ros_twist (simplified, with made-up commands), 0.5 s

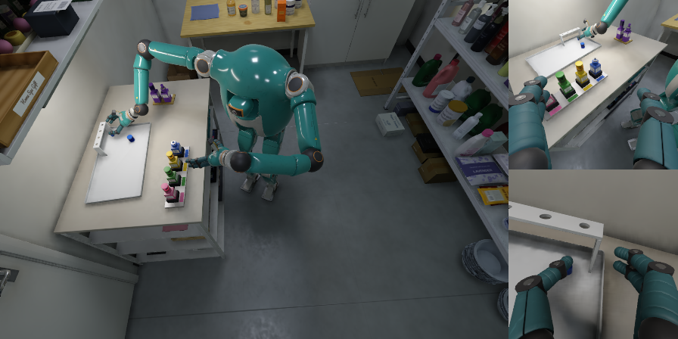R 425 -720 889, 55 -74 -39, -72 -65 23, 60, tips 0 -39 146, 12 38 146, -12 38 147. L 459 -6 1097, -16 -87 -47, -97 22 -8, 126, tips 0 75 145, 12 -74 147, -12 -74 147. Base. Camera 853 464 1874, -45 -27 -85, -44 89 -5

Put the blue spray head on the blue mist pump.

right_twist: {linear: {x: -0.029, y: 0.054, z: 0.000}, angular: {x: 0.00, y: 0.00, z: 0.00}}
right_gripper: {position: 0.062}
right_thumb: {thumb_x: 0.000, thumb_y: 0.001, thumb_z: -0.002}
right_index: {index_x: 0.000, index_y: 0.000, index_z: 0.000}
right_middle: {middle_x: 0.000, middle_y: 0.000, middle_z: 0.000}
left_twist: {linear: {x: 0.000, y: 0.000, z: 0.000}, angular: {x: 0.00, y: 0.00, z: 0.00}}
left_gripper: {position: 0.126}
left_thumb: {thumb_x: 0.000, thumb_y: 0.000, thumb_z: 0.000}
left_index: {index_x: 0.000, index_y: 0.000, index_z: 0.000}
left_middle: {middle_x: 0.000, middle_y: 0.000, middle_z: 0.000}
cmd_vel: {linear: {x: 0.000, y: 0.000}, angular: {z: 0.000}}
